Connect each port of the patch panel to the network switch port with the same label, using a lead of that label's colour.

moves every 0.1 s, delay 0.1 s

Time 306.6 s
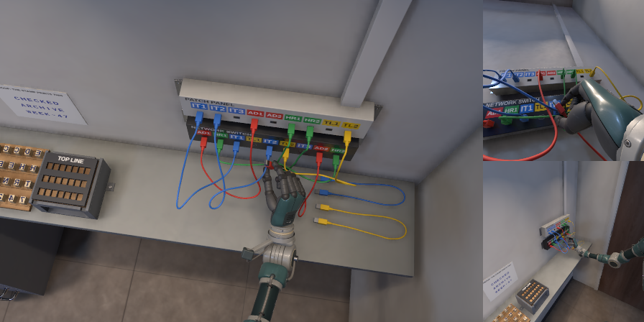C567 R517756353468486594548412503013t515527624i516566625m506543575r490540567l479540560e497766234

hold
hold
R499500499502499506500t500504500i500496500
R499500499504499512500
R499500499504499513500t500504500i500495500
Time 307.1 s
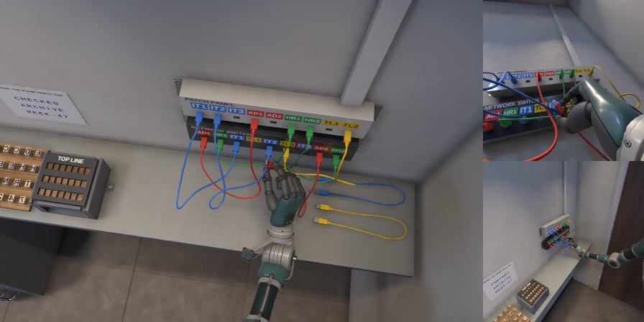C567 R517756353468481593555417502009t515530624i516563625m506543575r490540567l479540560e495765236

R499500499503500511500t500503500i500495500
R500500498501500507500t500503500i500495500
Rt500503500i501495500
Rt500499500i500498499
Rt500504499i501494498m500500499r500500499l500500499
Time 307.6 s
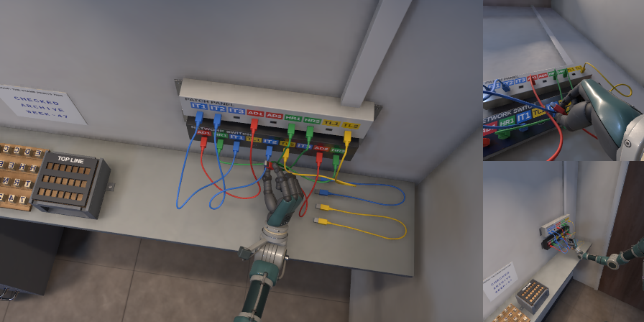C567 R518756353471475592564423500004t515532624i516558626m506543575r490540567l479540560e493766236

Rt501509498i502490497m500500497r500500497l500500497
Rt501511497i502489497l501500497
R499499496m500500497r500500497
R500498493m500500497r500500497l501501498
R501497490m500500497r500500497l500500498
